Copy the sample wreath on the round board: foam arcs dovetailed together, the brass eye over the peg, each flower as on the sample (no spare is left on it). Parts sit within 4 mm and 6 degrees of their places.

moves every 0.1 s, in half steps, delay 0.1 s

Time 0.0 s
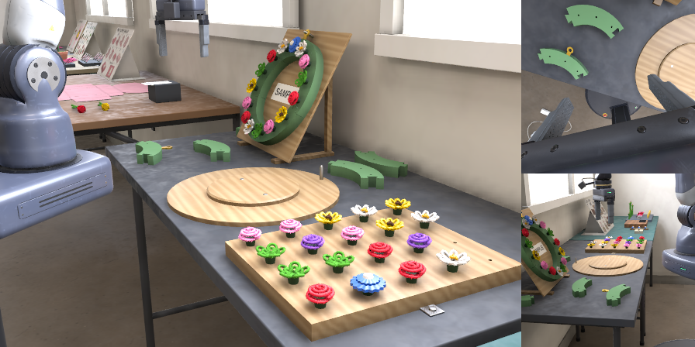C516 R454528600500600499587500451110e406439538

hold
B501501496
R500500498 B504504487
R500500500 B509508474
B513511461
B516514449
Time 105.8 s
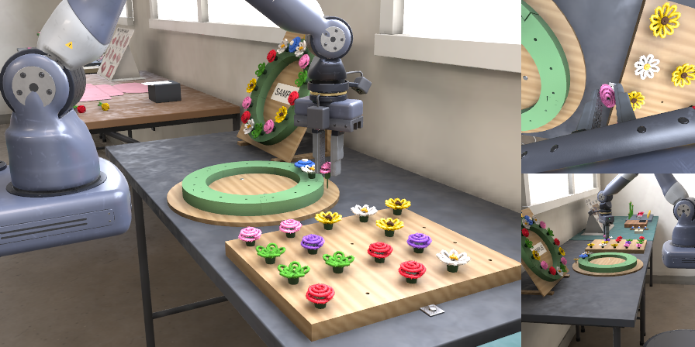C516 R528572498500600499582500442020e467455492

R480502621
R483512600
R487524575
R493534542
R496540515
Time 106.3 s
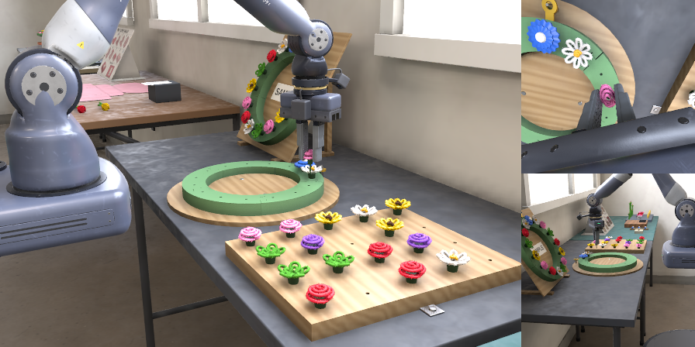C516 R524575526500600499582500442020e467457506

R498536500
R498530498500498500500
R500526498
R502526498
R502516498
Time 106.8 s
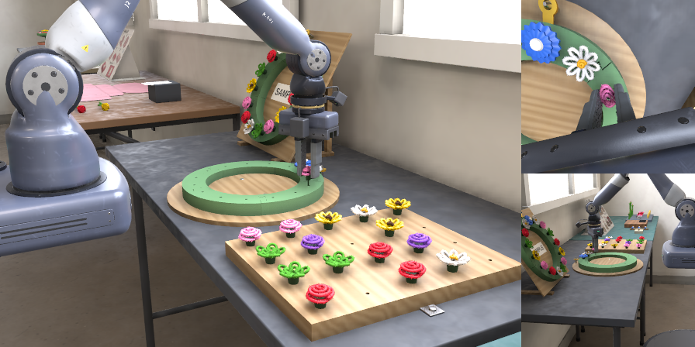C516 R523584528500600499582500443020e471462509

R500504498
R498498498
hold
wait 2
R500500498
R499500496
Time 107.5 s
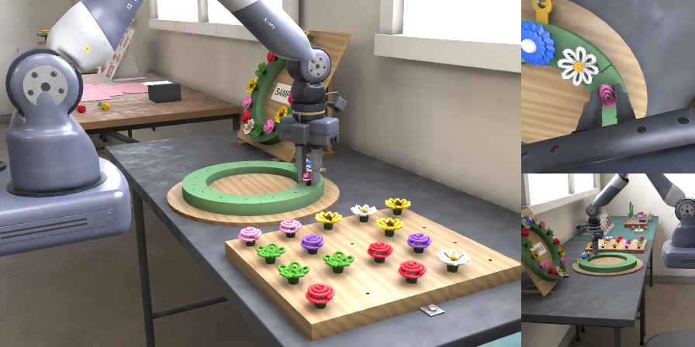C516 R524586528500600499582500443020e472463509

hold
hold
hold
R500500498500500500536
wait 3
R498498500
hold
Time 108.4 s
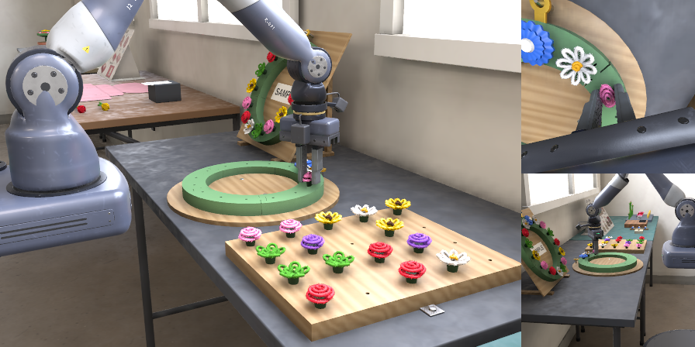C516 R524586528500600499582500443020e473463509

hold
hold
hold
hold
R500488498
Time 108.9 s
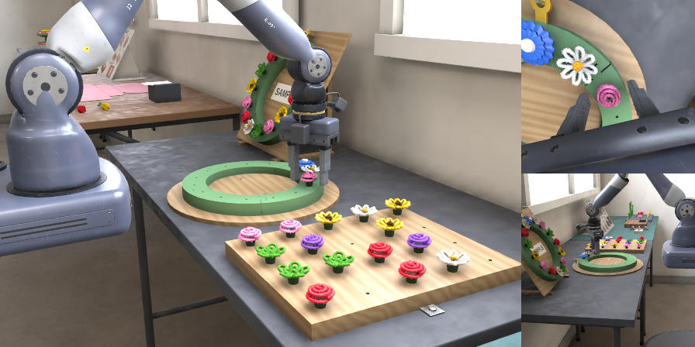C516 R524586528500600499582500443056e472463509

R500468498
R498458490500502500500
R499462472
R500476443500504500500
R501488413500508500500
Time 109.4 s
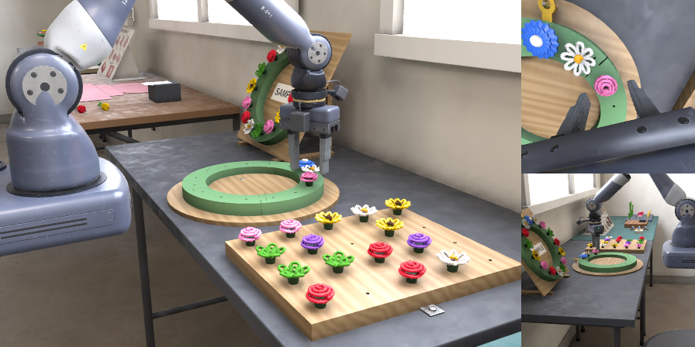C516 R524579525500600499582500442056e469459506

R502496392500510500500
R502498382500510500500
R501500378500510500500
R500500382500510500500
R500498380498510500500
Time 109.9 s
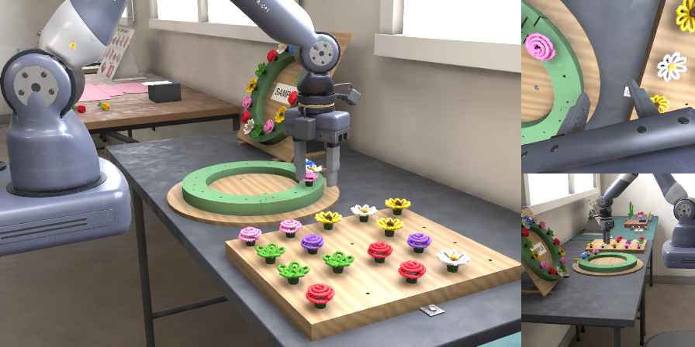C516 R525578494500600500576500435056e469456489

R501498378498508500500
R502498382500508498500
R502500380500510498500
R502498380498510500500
R502500384498510500500
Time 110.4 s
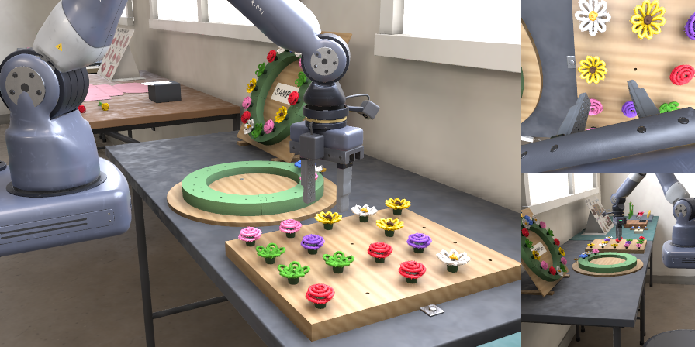C516 R525578465500600501571500429056e469457475

R502500392498510500500
R501502409498508500500
R500508431
R501514459500504500500
R501514480
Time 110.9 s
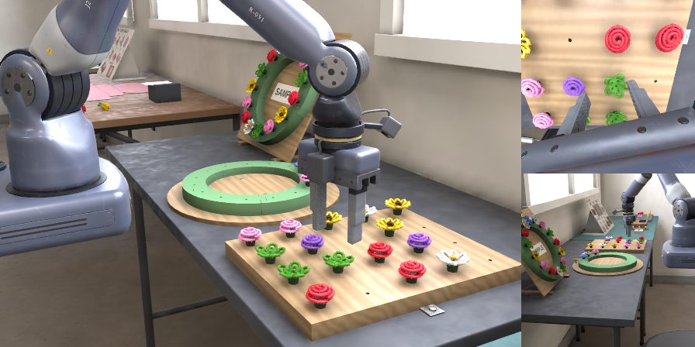C516 R526578438500600500565500424056e470462462

hold
hold
hold
hold
hold
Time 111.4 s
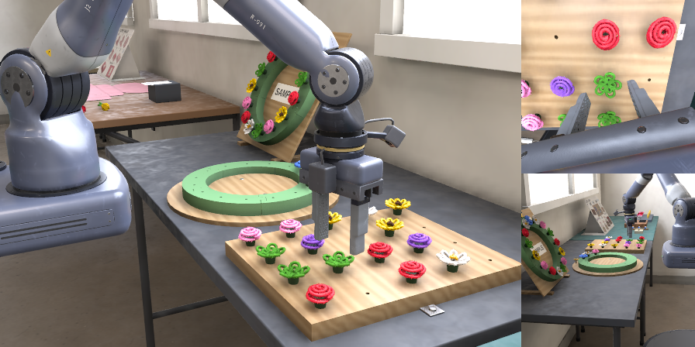C516 R526580436499600500564501423056e471463460

R499500504
hold
hold
hold
R498516500
R500532500
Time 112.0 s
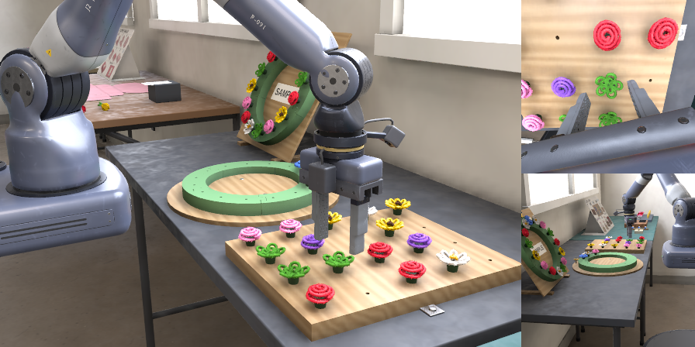C516 R526582436500600500564500423056e472464460

R500536500
R500528500500500498463
R498518500
R498508500
hold
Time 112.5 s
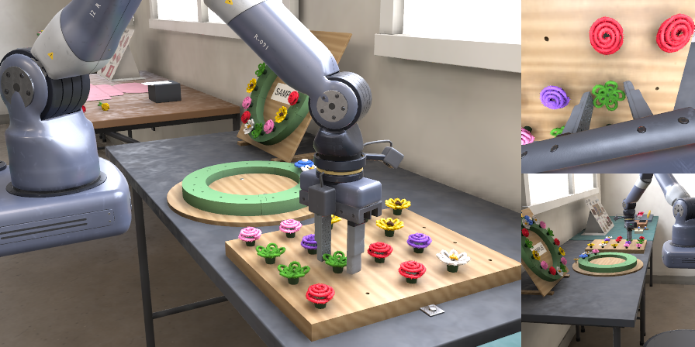C516 R526588436500600500564500423045e475467459

hold
hold
R498496500
R498474500
R499448504
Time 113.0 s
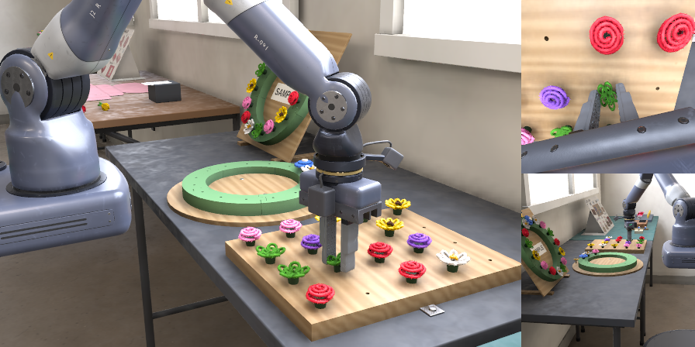C516 R526588436500600500564500423024e475467459

R498428523498500500493
R494422548
R488444583
R485474612
R483494625
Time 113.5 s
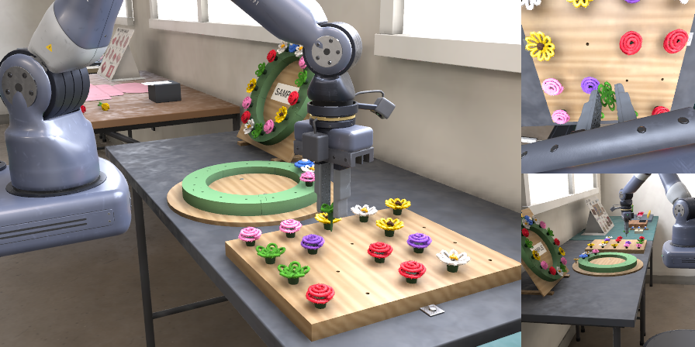C516 R524572450500600499564499423022e466457467

R485500624
R485500626
R483500629
R483500629
R485500626
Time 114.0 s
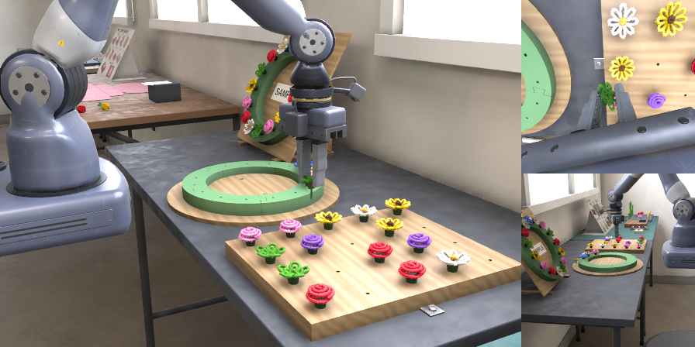C516 R520572484500600498564499423022e463452484

R484500622
R484502620
R487514602
R492526574
R497536541
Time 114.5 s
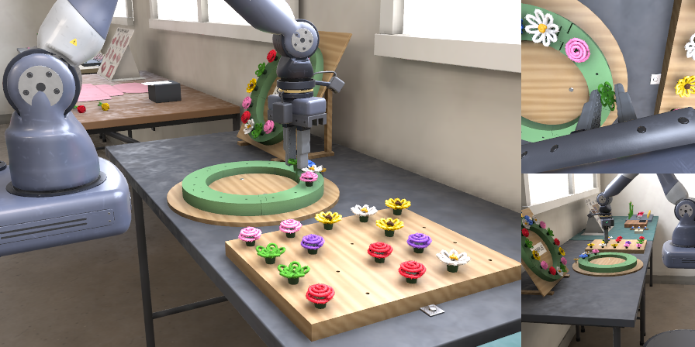C516 R516575516500600498564499423022e463453501

R498538514
R500534500502500500500
R500528498
R500526498
R498526498
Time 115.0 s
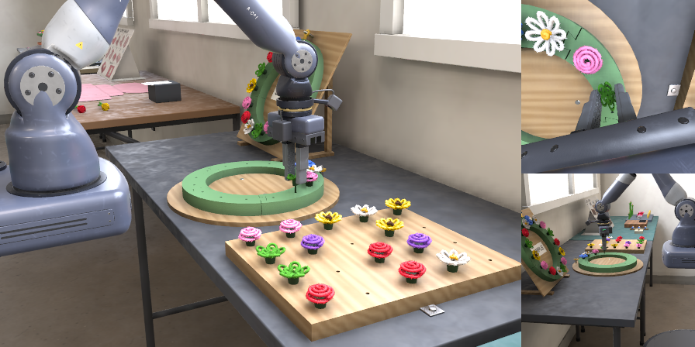C516 R516583518500600499564500423022e467457503

R500516498
R500504498
hold
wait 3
R499500496
hold
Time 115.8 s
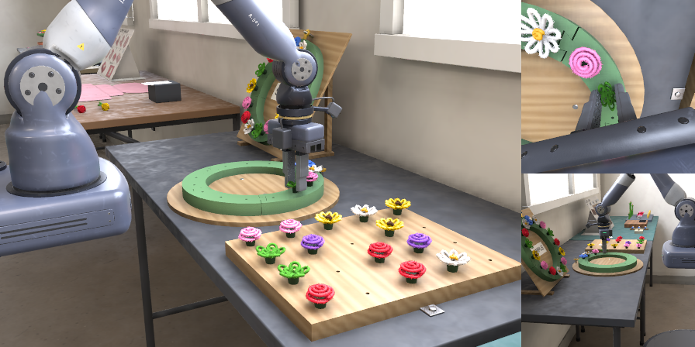C516 R516586517500600499564500423022e469459504

hold
hold
R498500498500500500534
hold
hold
hold
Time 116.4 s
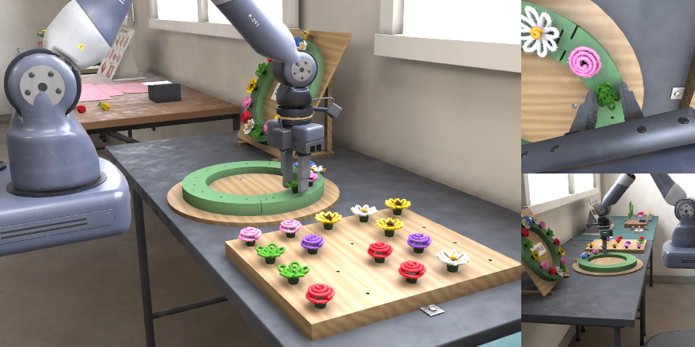C516 R516586517500600499564500423042e469459503

hold
hold
hold
hold
R500488500
R500468500
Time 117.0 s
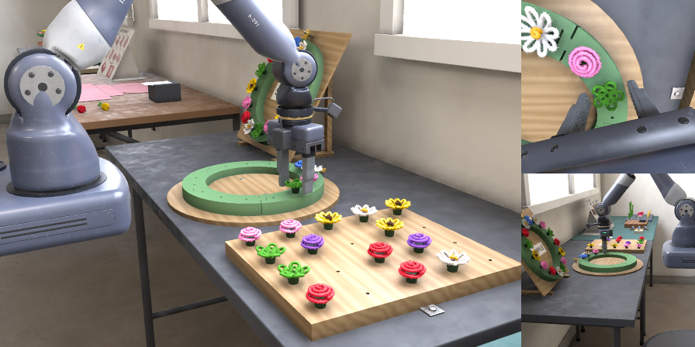C516 R516585517500600499564500423056e469458503

R503458491
R506462475500502500500
R516476449500506500500
R529488418500508500500
R535496399500510500500
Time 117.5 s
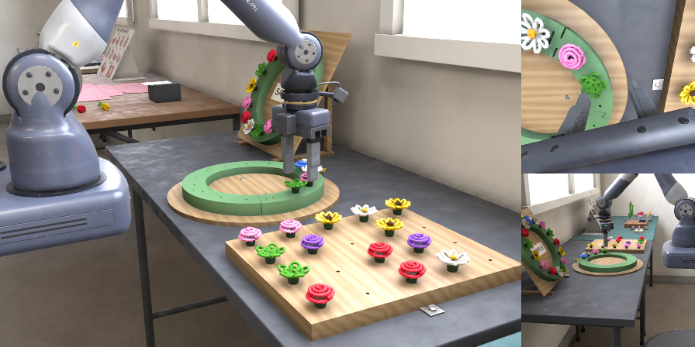C516 R519578509500600499562500422056e465455499

R538500388500512500500
R538500388500512500500
R539498386500512500500
R539498386498510498500
R537500386498510498500
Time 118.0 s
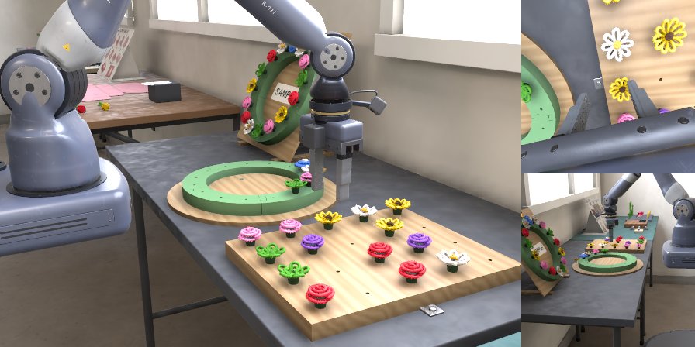C516 R531578476500600500553500415056e472459481

R538500390500512500500
R538498388500512500500
R535500399498510500500
R528502416498508498500
R522508437498506498500
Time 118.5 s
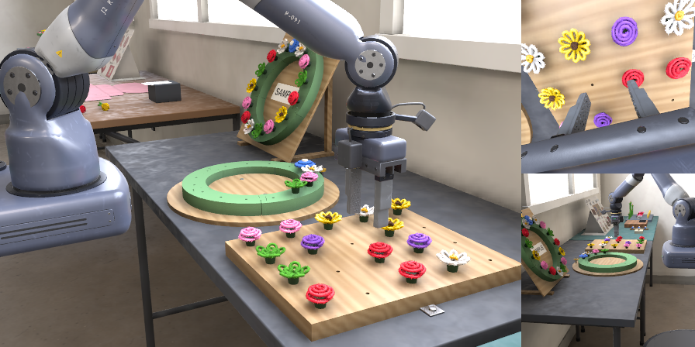C516 R540578451499600500545500411056e476465470

R513512459500504498500
R507514481500502500500
R501506494
hold
hold
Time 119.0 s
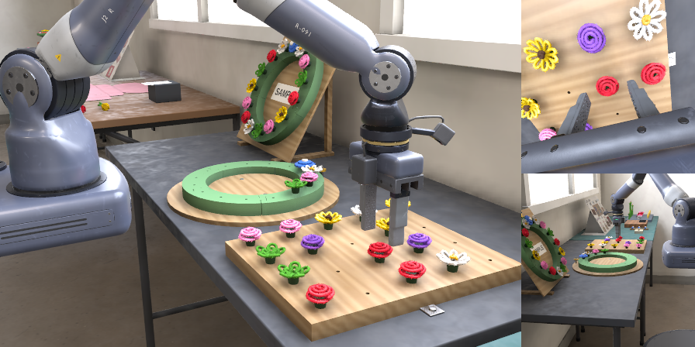C516 R543580443500600500543500410056e479470464

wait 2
R498498502
hold
R498498502
hold
R498498500
R498502500
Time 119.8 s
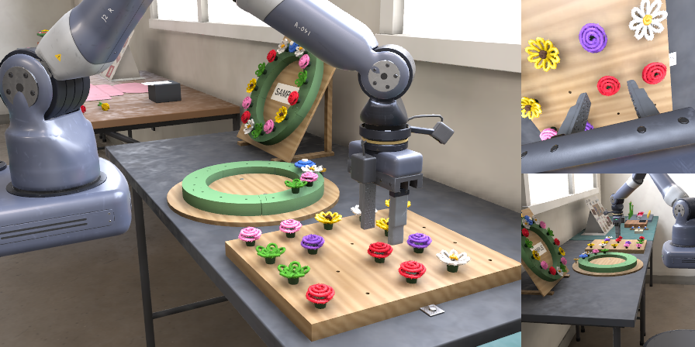C516 R543580444500600500543500410056e479470464

R498516500
R498532500
R500536500
R498530500500500500463
R498518500
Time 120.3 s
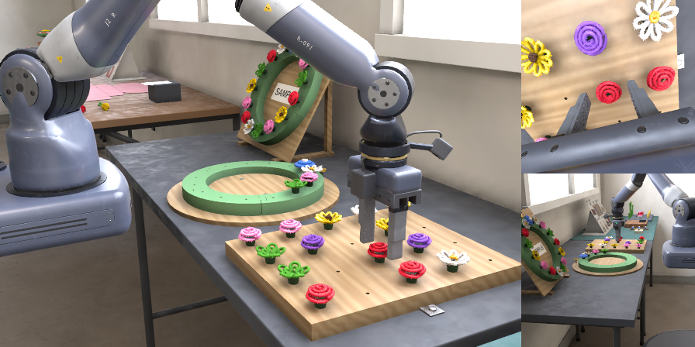C516 R543587444500600500543500410051e482474464

R498508500
hold
hold
hold
R500496500
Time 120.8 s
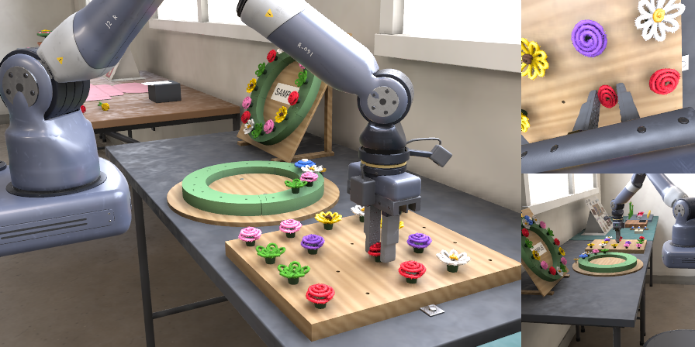C516 R543588444500600500543500410025e482474463

R498476500
R496452503
R489430516
R478422536500500500496
R463442567
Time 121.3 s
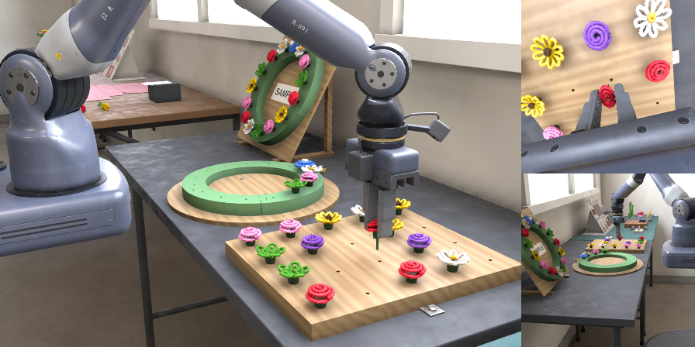C516 R541577446500600500543500410022e479469465

R449472594
R441492605
R437498608
R437500608
R439498606
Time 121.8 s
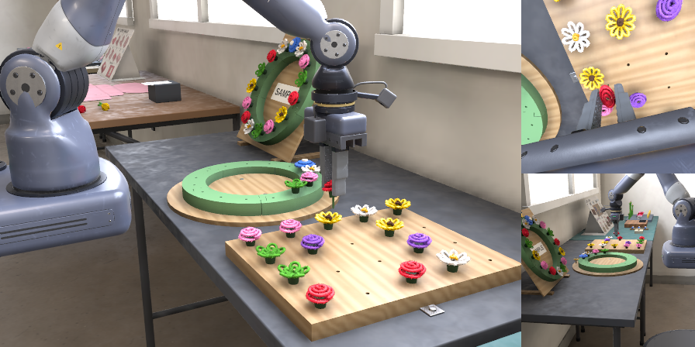C516 R525572475500600499543499410021e465454481

R439500608
R441500607
R443500603
R446502597
R455516579
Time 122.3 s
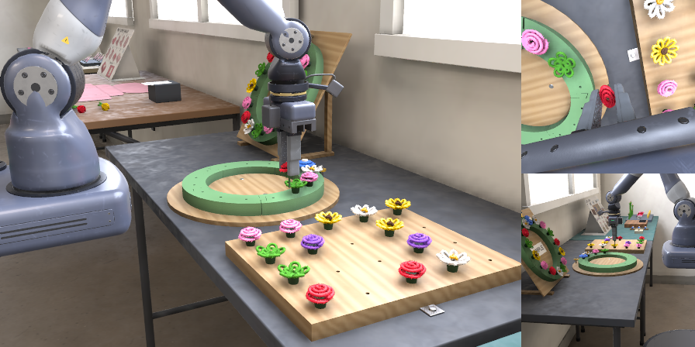C516 R511572500500600499543499410021e458449492

R467530556
R485536529
R496536511
R500532500
R500528498
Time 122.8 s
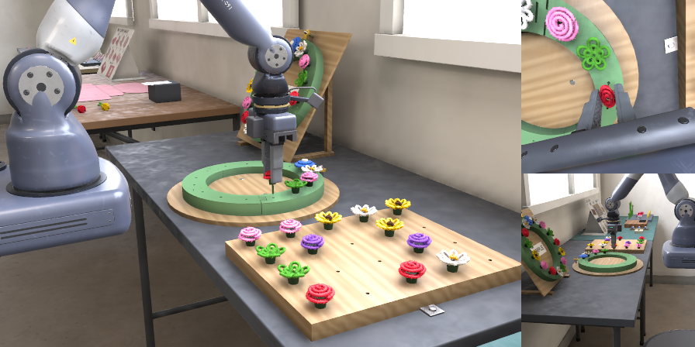C516 R505581511500600499543500410021e461452499

R500526498
R500524500
R498516500
hold
hold
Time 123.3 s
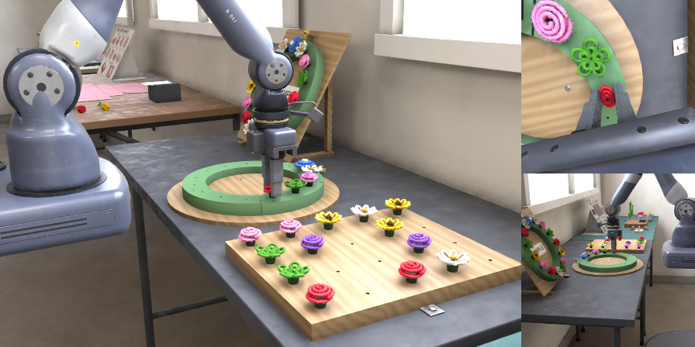C516 R505586511500600500543500410021e464454500

hold
R500500498500500500535
hold
hold
hold
R500498500
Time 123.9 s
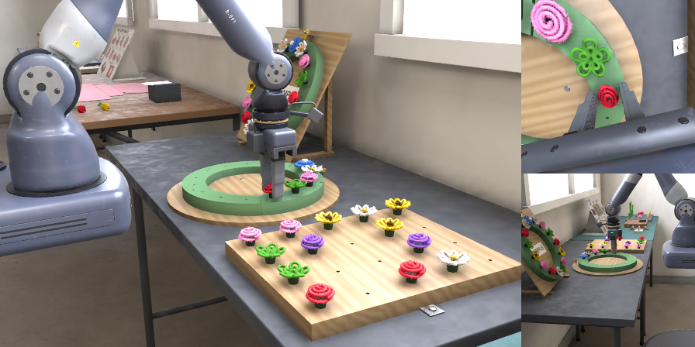C516 R505586511500600500543500410039e465455500

hold
hold
hold
R500488498
R500468498
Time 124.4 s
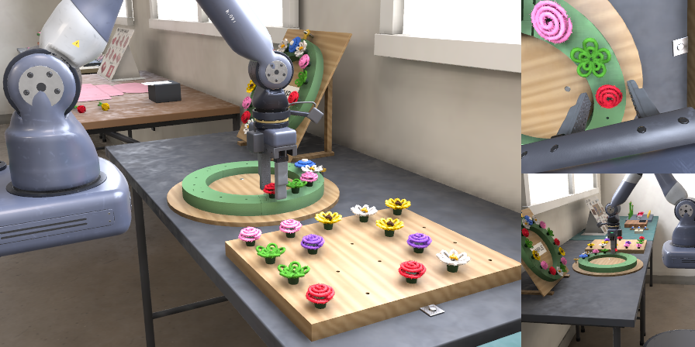C516 R505586511500600500543500410056e465454500

R505458491500502500500
R512464478500504500500
R528476453500508500500
R546490425500514500500
R559498407500516500500
